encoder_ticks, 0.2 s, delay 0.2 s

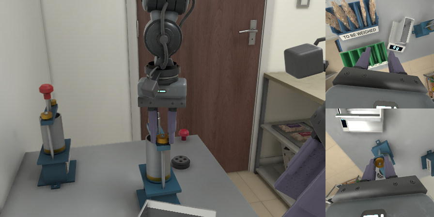R joints 89 -1 -120 79 -61 5 -82, 465 25 209, 0 0 -100, 96 -28 0, 27. L joints 48 91 -73 127 -42 -17 -88, 392 370 284, 41 -19 -89, -42 -91 0, 50. Torso joints 557. Camera 588 614 496, -19 -92 -35, -98 21 -1
3066,2031,685,2942,1357,2104,1110,27,2599,3087,1214,3498,1575,1859,1044,50,557

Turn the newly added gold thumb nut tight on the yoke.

2997,2059,791,2914,1266,2029,1585,0,2599,3087,1214,3498,1576,1859,1044,50,557
